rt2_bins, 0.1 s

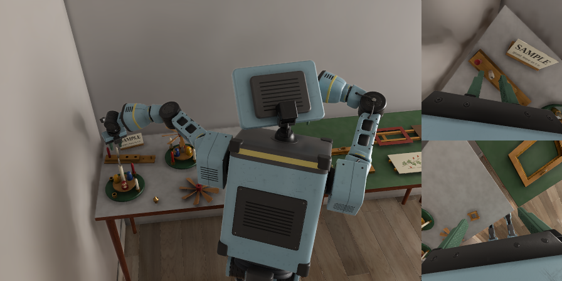R 449 0 316, 0 0 -100, 0 -100 0, 110. L 268 857 99, 17 20 -96, 77 -64 0, 34. Base. Camera -1053 -118 1462, 72 25 -65, 31 -95 -3

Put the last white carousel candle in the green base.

0 128 128 128 128 128 128 0 128 128 122 128 128 128 175 128 128 128
